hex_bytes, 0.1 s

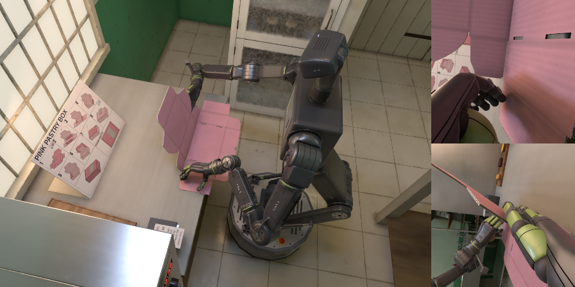R -19 1153 1040, 53 -28 -80, -69 40 -60, 30, tips 55 104 74, 27 144 97, 4 153 102, -18 145 97, -40 123 84. L -45 1268 655, -42 79 -44, 77 5 -64, 65, tips 12 -7 124, 19 -87 125, 4 -88 126, -13 -89 122, -27 -88 110. Base. Camera 2075, 4 83 56, 100 -4 0

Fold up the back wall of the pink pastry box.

7CB7C983782174878AB1D8008008008008008008008008008008008008008008008008008008008008004EF800800800800800800800800800800800800800800800800800800
